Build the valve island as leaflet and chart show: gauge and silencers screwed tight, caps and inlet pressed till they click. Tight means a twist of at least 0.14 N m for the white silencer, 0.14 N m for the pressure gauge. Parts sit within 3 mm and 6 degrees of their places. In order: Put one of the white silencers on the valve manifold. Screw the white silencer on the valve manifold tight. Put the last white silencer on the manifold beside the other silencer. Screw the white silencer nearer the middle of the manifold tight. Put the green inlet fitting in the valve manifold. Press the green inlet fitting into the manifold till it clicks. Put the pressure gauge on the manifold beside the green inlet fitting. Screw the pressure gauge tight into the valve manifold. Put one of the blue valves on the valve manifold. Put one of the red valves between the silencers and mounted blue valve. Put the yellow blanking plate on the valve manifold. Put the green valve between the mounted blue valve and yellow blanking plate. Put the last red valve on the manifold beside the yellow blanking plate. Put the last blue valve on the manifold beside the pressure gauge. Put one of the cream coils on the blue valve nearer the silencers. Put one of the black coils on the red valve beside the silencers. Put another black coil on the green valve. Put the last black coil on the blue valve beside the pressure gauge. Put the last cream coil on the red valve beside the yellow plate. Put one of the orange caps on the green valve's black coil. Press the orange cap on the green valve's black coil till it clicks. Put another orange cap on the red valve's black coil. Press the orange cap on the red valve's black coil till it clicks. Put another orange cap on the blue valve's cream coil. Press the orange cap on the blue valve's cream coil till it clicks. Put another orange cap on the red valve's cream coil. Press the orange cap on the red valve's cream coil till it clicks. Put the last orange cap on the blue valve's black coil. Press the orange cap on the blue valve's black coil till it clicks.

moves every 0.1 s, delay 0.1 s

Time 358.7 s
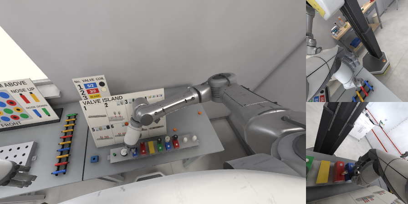C554 R474666300488599503464498407020t516532634i526568636m506569635r489547560e570593334 L376637261500600500402500519045t514480634i526419636m506419635r489456571e348520214 E489554

R502489500t500497500i500502500m500503500
R504482501t499494500i500508500m500507500r500499503
R509477503t499494500i500509499m500508500r500497506
R519478509i500506499m500504500r500497507
R531483515500501500500i500501500r500498507
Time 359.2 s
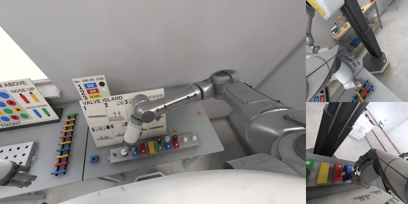C554 R476659301488599503464499407032t515527634i525575636m506576635r489546563e572589336 L376637261500600500402500519045t514480634i526419636m506419635r489456571e348520214 E489554

R542489521500505500500r500499505
R549492524499510500500
R552494526499517499500r500500502
R552494527499523499500
R550495529499529499500
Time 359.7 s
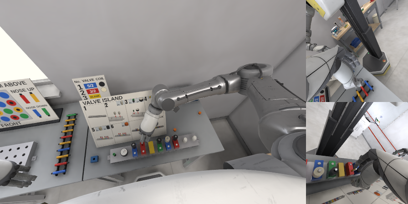C554 R496653312488599504451498413035t514525634i525576636m506576635r489543571e595580331 L375637261500600500402500519045t514480634i526419636m506419635r489456571e348520214 E489554

R550495530499532499500e556480468
R549496530499535498500e551479466
R547497531499537498500e546481464
R545498532499538499500
R542499532500538500500
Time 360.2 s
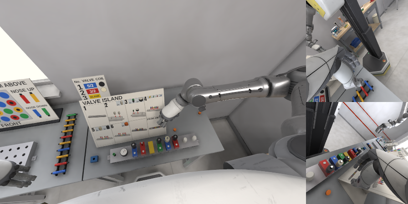C554 R521651327494600507411498454035t514525634i525576636m506576635r489543571e623570315 L375637261500600500402500519045t514480634i526419636m506419635r489456571e348520214 E489554

R540499532500538500500
R538500532499538500500
R536501533499538500500
R534503534499539500500
R533503535500539500500
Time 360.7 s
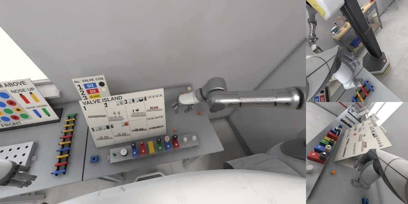C554 R540650343500600507401499513035t514525634i525576636m506576635r489543571e637568297 L375637261500600500402500519045t514480634i526419636m506419635r489456571e347520214 E489554

R531504537500539500500
R529505538500539500500
R528507540500539500500
R526508541500539500500
R524509543500539500500
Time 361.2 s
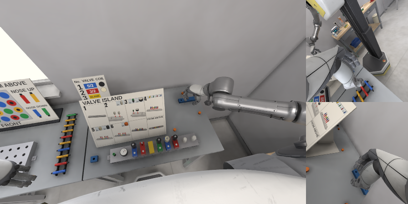C554 R557653363503600502437500577035t514525634i525576636m506576635r489543571e638581287 L375637261500600500402500519045t514480634i526419636m506419635r489456571e347520215 E489554

R521511546500539500500
R518513548501539500500
R514515551501539500500e459538525
R511516553501538500500
R506517552501536500500
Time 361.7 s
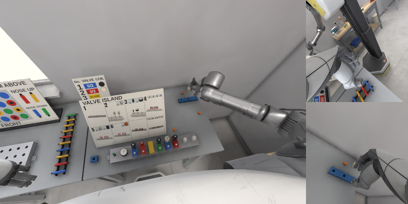C554 R568658385501600500493500600035t514525634i525576636m506576635r489543571e624600293 L375637261500600500402500519045t514480634i526419636m506419635r489456571e347520214 E489554

R503518548501533500500
R500516540501529500500
R498514529501524499500
R498512516501517499500
R498511506501510499500
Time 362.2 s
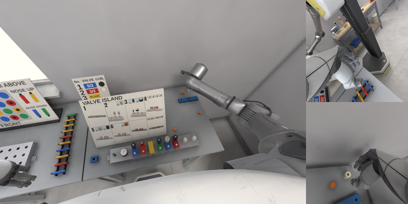C554 R572667409499600499552501585035t514525634i525576636m506576635r489543571e600609308 L375636261500600500402500519045t514480634i526419636m506419635r489456571e348520214 E489554

R499507501
hold
hold
hold
hold
hold
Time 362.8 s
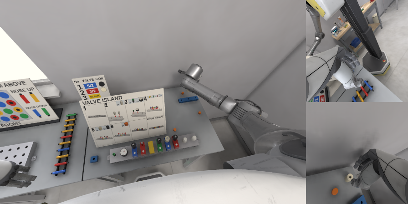C554 R571670412500600500559500581035t514525634i525576636m506576635r489543571e595611310 L375636261500600500402500519045t514480634i526419636m506419635r489456571e348520214 E489554

hold
R500500499
hold
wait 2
R500504499
R500511498e496501502
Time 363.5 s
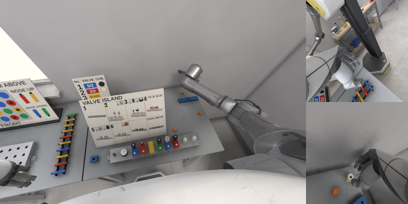C554 R571670412500600500559500581035t514525634i525576636m506576635r489543571e594611310 L375636261500600500402500519045t514480634i526419636m506419635r489456571e348520214 E489554

R499517498
R500518499
R500516499
R501512499
R501506498
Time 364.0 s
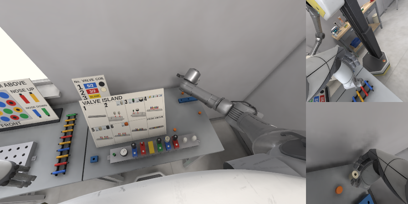C554 R570678412500600500559500581035t514525634i525576636m506576635r489543571e592613310 L375636261500600500402500519045t514480634i526419636m506419635r489456571e348520214 E489554

hold
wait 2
Rt500501500i500497499m500499500
Rt501504500i500494499m500496500
Ri500495500
Rt501504500i500497500m500496500
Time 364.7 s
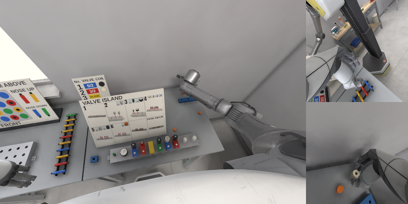C554 R570679411500600500559500581032t515526634i525574635m506575635r489543571e591613310 L375636261500600500402500519045t514480634i526419636m506419635r489456571e348520214 E489554

Rt501503500i500497500m500496500
Rt501503500i500496500m500496500
Rt501503500i500496500m501496500
Rt501504500i500496500m501496500
Rt500499500i500501500m500496500
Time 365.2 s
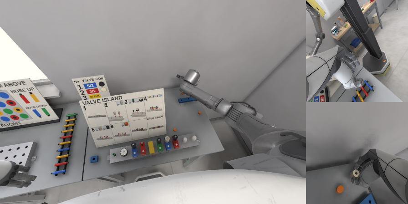C554 R570679411500600500559500581021t515531634i526568635m506569635r489543571e591613310 L375636261500600500402500519045t514480634i526419636m506419635r489456571e348520214 E489554

Rt500504499i500498499m500499499
R501495499t501512497i499494498m499496498r500500497
R501489498500499500500t502520494i499491497m500494497
R500482493500492500500t501514496i499493498m500494498r500500497
R499477485500484501500t501514496i499492498m500493497r500500497
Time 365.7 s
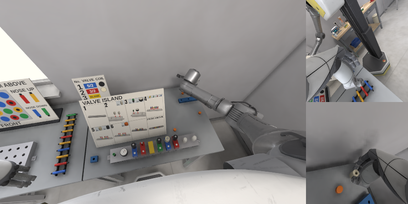C554 R570677411500600500559500581018t516533634i526567635m507568635r489543569e592613310 L375636261500600500402500519045t514480634i526419636m506419635r489456571e348520214 E489554

R499476471500477501500t501514496m499492497r500500497e543489479
R498477459500473501500t501517495i498491498m499491497r500500497e551485472
R496481449500468500500t501519494i498490497m499491496r500500497e553482467
R494484445500465501500t502519494r500501497e551477467
R491486444499463501500t502520493i498489496m500490496r500501497e547471470
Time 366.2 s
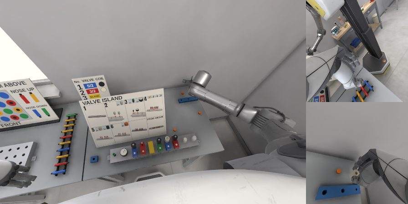C554 R569667399500600501528499596017t516534634i526567635m506567635r489543565e614607298 L375636261500600500402500519045t514480634i526419636m506419635r489456571e348520214 E489554

R488487446499462501500t502520493e542465477
R485489448499462501500t501520494r500501498e535461484
R483489451499462501500t501520494
R481489454499461501500t501520493r500501499
R478490456498461501500t501520493r499502499
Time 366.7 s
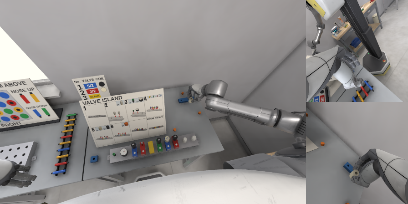C554 R561661370501600501458499591016t516534634i526566635m506567635r489545561e633591286 L375637261500600500402500519045t514480634i526419636m506419635r489456571e347520215 E489554

R476490458498461501500t501520493
R474491459499462501500t501520493
R472491461499461501500t501520493
R471492462499461501500t501520493
R469492463499461501500t501520494
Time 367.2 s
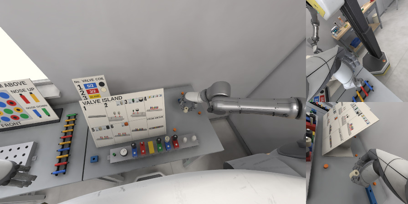C554 R548657349501600501410500544016t516534634i526566635m506567635r488547560e638572293 L375637261500600500402500519045t514480634i526419636m506419635r489456571e347520215 E489554

R466493463498462501500t501520494
R464492465498462500500t501520493
R462492466499461500500t501520493
R459493466499461500500t501520493
R456494465499461500500t501520493
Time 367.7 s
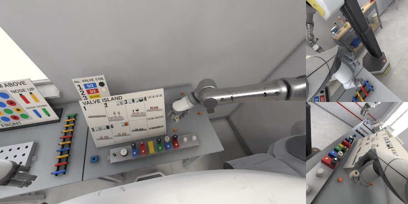C554 R531653332500600501402500478016t516534634i526566635m506567635r488547560e628565310 L375637261500600500402500519045t514480634i526419636m506419635r489456571e348520214 E489554

R454494466499462500500t501520493
R452495467499463500500t501520493
R450495469499466500500t501520493
R450495469499469500500t501520493
R453496471500474500500t501520493
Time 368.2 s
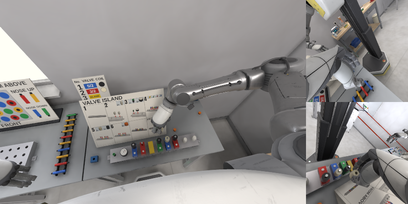C554 R510651317500600500432500427016t516534634i526566635m506567635r488547560e603572330 L375637261500600500402500519045t514480634i526419636m506419635r489456571e348520214 E489554

R457497474500479500500t500520493e438509521
R465499479500487500500t500520493e451507514
R475501484500494501500t500520493e466506507
R487505491500498501500t500520493e482508501
R496507496t500520493
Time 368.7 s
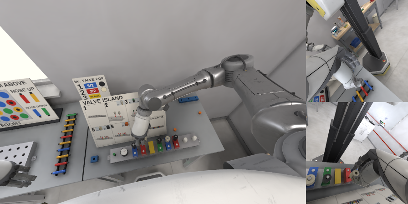C554 R487650304500600500463500407016t516534634i526566635m506567635r488547560e576577340 L376636261500600500402500519045t514480634i526419636m506419635r489456571e349519214 E489554

R501506499t500520493
R501502499t500520493
Rt500520493
Rt500520493
Rt500520494
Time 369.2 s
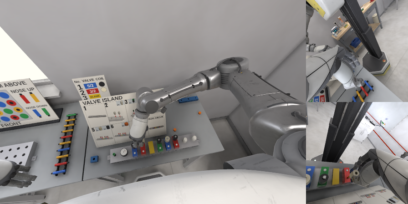C554 R485653303500600500463500407016t516534634i526566635m506567635r488547560e574579339 L375637261500600500402500519045t514480634i526419636m506419635r489456571e348520214 E489554

Rt500520494
Rt500520493
R502499499t500520493m500491497
R502499499t500520493
Rt500520493
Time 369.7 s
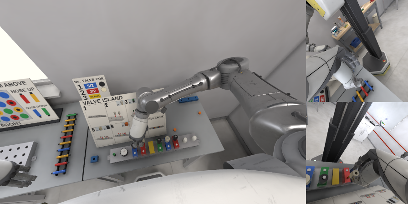C554 R485653303500600500463500407016t516534634i526566635m506567635r488547560e574579339 L375637261500600500402500519045t514480634i526419636m506419635r489456571e348520214 E489554

Rt500520493
Rt500520493
R501501499t500520493
R501502497499500501500t500520493
R500504497498500501500t499520493
R501504498t499520493
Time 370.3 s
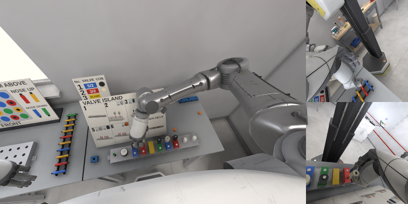C554 R485653302499600499463499407016t516534634i526566635m507567635r488547560e575579339 L375637261500600500402500519045t514480634i526419636m506419635r489456571e348520214 E489554

R501505499t499520493
R501505499t499520493
R501506499t499520493
R501507499t499520493
R501509499t499520493m500490496
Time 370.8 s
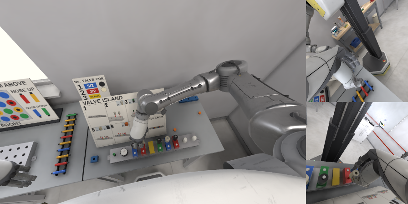C554 R485656302499600498463498407016t516534634i526566635m507567635r488547560e574582338 L375637261500600500402500519045t514480634i526419636m506419635r489456571e348520214 E489554

R502511499t499520493
R502513499t499520493
R501513499t499520493
R501512499t499520493
R501509499t499520493
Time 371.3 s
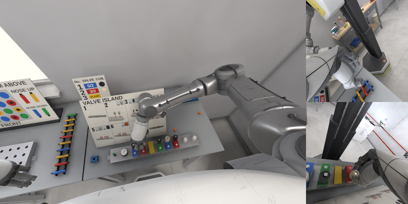C554 R485662302499600498463498407016t516534634i526566635m507567635r488547560e574585337 L375637261500600500402500519045t514480634i526419636m506419635r489456571e348520214 E489554

R501505499t499520493
Rt499520493
Rt499520493i498490497
Rt499520493
Rt499520493
Rt499510497i499495498m500495498
R502500500t500499500i500500499m500499500
Ri500501500m500501500
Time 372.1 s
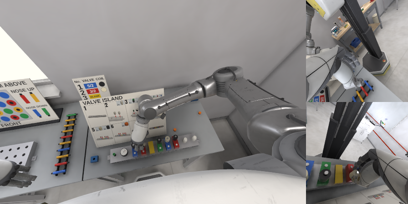C554 R485665302499600498463498407017t516533634i526566635m507567635r488547560e573587336 L375637261500600500402500519045t514480634i526419636m506419635r489456571e348520214 E489554

R502499501
R502497500t500499500i500501500m500501500
R502493500i500501500m500501500
R502485500t499495500i500505500m500505500
R503475501i499506500m500506499r500498505
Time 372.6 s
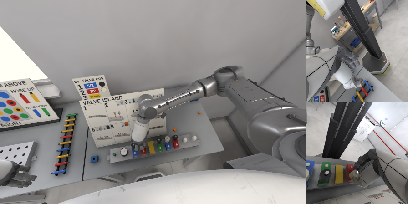C554 R486664302499600498463498407021t515531634i526569635m507569636r488547560e574586336 L375637261500600500402500519045t514480634i526419636m506419635r489456571e348520214 E489554

R510469504t500497500r500499505
R519468509i500502500m500501500r500499506
R530472515r501499506e528471503
R541478522i500499500
R548486526r501498504
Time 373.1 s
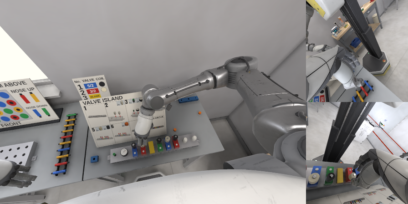C554 R492650306499600498463498407031t515527634i526574635m507574635r489545567e582576338 L376637261500600500402500519045t514480634i526419636m506419635r489456571e348520214 E489554

R550493527500500499500
R551499527
R550505527
R548513526501500499500
R545522524e522497487
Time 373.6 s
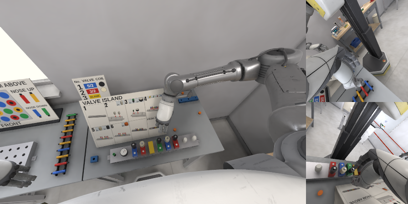C554 R517647320499600499463498407030t515527634i525573635m507574635r490543571e603566332 L375636261500600500402500519045t514480634i526419636m506419635r489456571e348520214 E489554

R538531520
R529539515
R519542509
R511539504
R505530501
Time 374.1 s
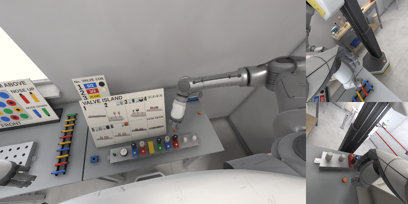C554 R533661329499600499463499407030t515527634i525573635m507574635r490543571e609570326 L375636261500600500402500519045t514480634i526419636m506419635r489456571e348520214 E489554

R501519500
R501510499
R501503499501500500500
R501500499
hold
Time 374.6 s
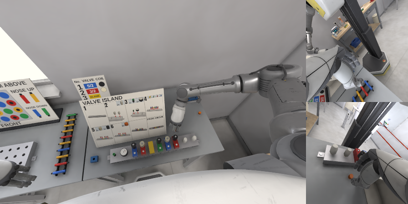C554 R535673330500600499463499407030t515527634i525573635m507574635r490543571e608576326 L375637261500600500402500519045t514480634i526419636m506419635r489456571e348520214 E489554

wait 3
R500500500
hold
hold
R501499499
hold
R501500499
R500505497e497501502
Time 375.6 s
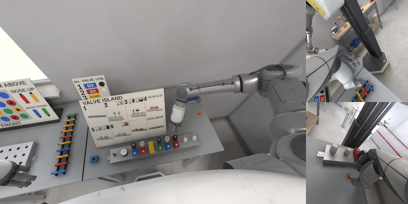C554 R534673330500600500463500407030t515527634i525573635m507574635r490543571e607576326 L375637261500600500402500519045t514480634i526419636m506419635r489456571e348520214 E489554

R500511495
R500517496501500500500
R500519497
R500517498
R501512498
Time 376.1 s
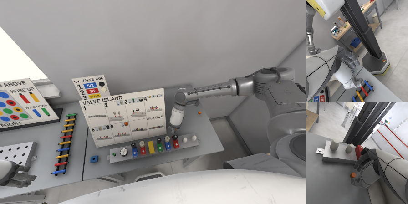C554 R534680329500600500463500407030t515527634i525573635m507574635r490543571e606579326 L375636261500600500402500519045t514480634i526419636m506419635r489456571e348520214 E489554

R501506499
hold
hold
hold
Rt500503500i500498500m500496500
Rt501504500i500496500m500495500
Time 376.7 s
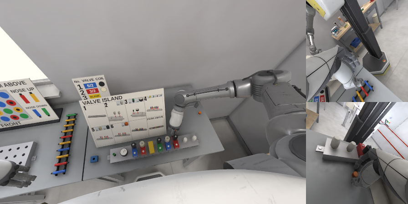C554 R534682329500600500463500407030t515527634i525573635m507574635r490543571e605582325 L375636261500600500402500519045t514480634i526419636m506419635r489456571e348520214 E489554

Rt501504500m500495500
Rt501504500i500496500m500495500
Rt501503500i500496500m500495500
Rt500503500i500496500m500495500
Rt501503500i500496500m500495500
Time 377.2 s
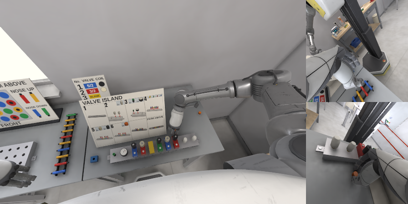C554 R534682329500600500463500407017t516533634i525567635m507566635r490543571e605582325 L375636261500600500402500519045t514480634i526419636m506419635r489456571e348520214 E489554

Rt501504500i500496500m500495500
Rt500499500i500496500m500499499
R501499500i500496500m500500499
R501496500i500495500
R501491499i500495500
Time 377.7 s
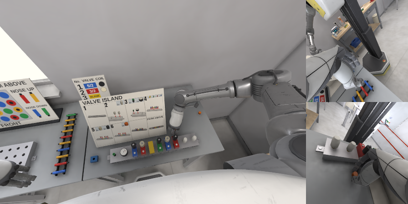C554 R534682329500600500463500407014t516533634i526562635m507563635r490543571e605582325 L375636261500600500402500519045t514480634i526419636m506419635r489456571e348520214 E489554

R501482499t501505499i500499499m500498499
R501473499t501510498i499499499m499496499r500501498
R498463498t501509498m499497499r500500497e506477505
R495456497t501508498i499497499
R489455495t500508498i499495498m500496498r500500497
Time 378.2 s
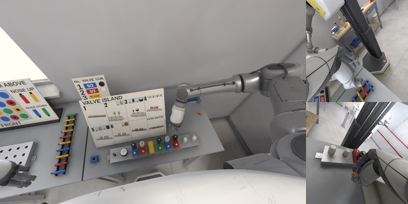C554 R533669328500600501463501407011t516535634i526562636m506563635r490544569e608575326 L375636261500600500402500519045t514480634i526419636m506419635r489456571e348520214 E489554

R484460492t500509498i499494498m500495498r500500497
R477470489t500510497r500500497
R471480486t501512497i499494498m500494498r500500497
R466489479t501513496i499493497m500494497r500501497e479504512
R465493471t500508498i499495498m500496498r500501497e476507512
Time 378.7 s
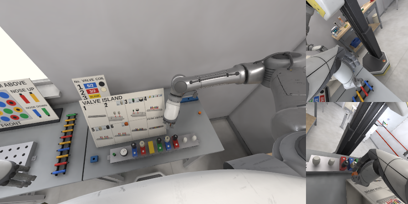C554 R522653324500600501463501407010t516536634i526561635m507562635r490544564e606567330 L375636261500600500402500519045t514480634i526419636m506419635r489456571e348520214 E489554

R470495466t500508497
R477497466t500509497r499501498
R486502471t500511497m500495498
R491507479t500509498i499496499m500496499r499501499
R496509489t500509498r500501499
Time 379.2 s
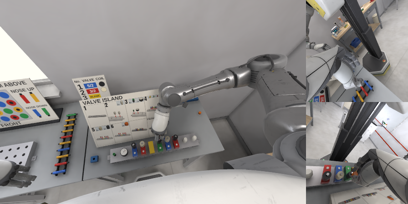C554 R509653309500600501463501407010t516535634i526561635m507562635r489545561e597572334 L375636261500600500402500519045t514480634i526419636m506419635r489456571e348520214 E489554

R499508496t500509498m500496498
R501505499t500508497
Rt500508497
Rt500508498
Rt499509498
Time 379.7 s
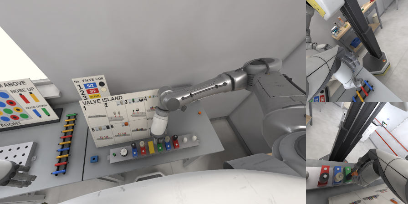C554 R508656307500600500463500407010t516535634i526561635m507562635r489546560e596575333 L375636261500600500402500519045t514480634i526419636m506419635r489456571e348520214 E489554

R501500499t499509498
R501502497500500502500t499509497
R500504495499500504500t499509497
R501505495t499509497
R501505497t499508498
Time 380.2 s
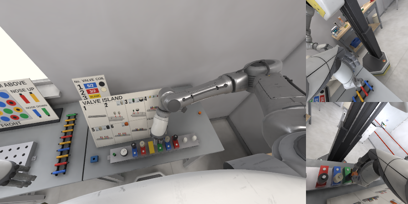C554 R507657306497600500463498407010t516535634i526561635m507562635r489546560e596576332 L375636261500600500402500519045t514480634i526419636m506419635r489456571e348520214 E489554

R501505499t499508498
R501504500t499508498
R501504499t499509498
R501503499t499509498
R501503499t499509498
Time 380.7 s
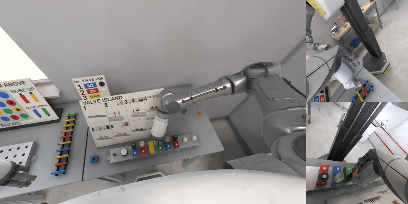C554 R507659306497600499463498407010t516535634i526561635m507562635r489546560e597578332 L375636261500600500402500519045t514480634i526419636m506419635r489456571e348520214 E489554

R501502499t499509497
R501501499t499509497
Rt499509497
Rt499509498
Rt499508498
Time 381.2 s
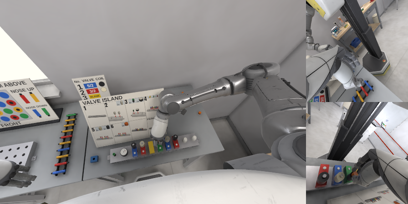C554 R507660306497600500463498407010t516535634i526561635m507562635r489546560e596579331 L375636261500600500402500519045t514480634i526419636m506419635r489456571e348520214 E489554

Rt499506499i499497499m500497499
Rt500502499i500499499m500499499
Rt500500499i500501500m500501500
hold
Rt500499500i500501500m500501500
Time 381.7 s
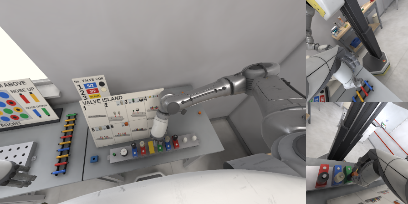C554 R507660306497600500463498407012t516534634i526562635m507563635r489546560e596579331 L375636261500600500402500519045t514480634i526419636m506419635r489456571e348520214 E489554

Ri500501500m500501500
Rt499497500i500503500m500503500
Rt499494500i500509500m500508500r500499503
Ri500509500r500498506
R501496499t500497500r500497507
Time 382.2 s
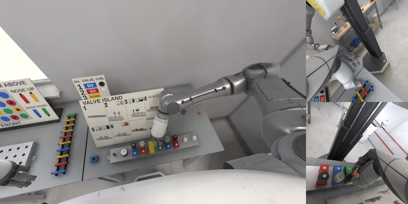C554 R507660306497600500463498407019t515531634i526566635m507567635r489546561e596579331 L375636261500600500402500519045t514480634i526419636m506419635r489456571e348520214 E489554

R501493500t500501500r500498507
R501491502501500500500m500501500r500499505
R501492505503500499500r500500504
R501494511504500497500
R500496514505500495500
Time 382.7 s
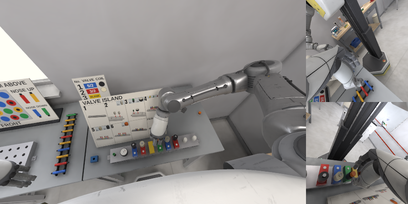C554 R507657307497600501463500407027t515529634i526572635m507572635r489543570e596577332 L375636261500600500402500519045t514480634i526419636m506419635r489456571e348520214 E489554

R500498512504500496500
R500499506503500498500
R502501502
R502502500
R502504499
